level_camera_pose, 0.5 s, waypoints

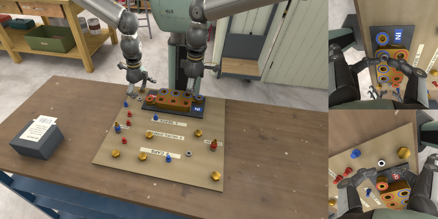R -126 567 667, 1 100 2, 50 -2 87, 26, tips 0 -23 129, 23 100 132, 0 21 131, -23 98 133. L 107 523 639, 1 100 2, -33 2 -94, 13, tips 0 18 129, 23 -96 135, 0 -13 130, -23 -96 135. Base. Camera 618, -1 71 70, 100 2 0
R469642417501600502550498587026t500500500i500500500m500500500r500500500 L527631410501600502467502406013t500500500i500500500m500500500r500500500 B500500500

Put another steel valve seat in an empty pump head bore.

R469642417501600502550498587027i500504496r500504496 L525635411500600502466502406010t500499499m500501499
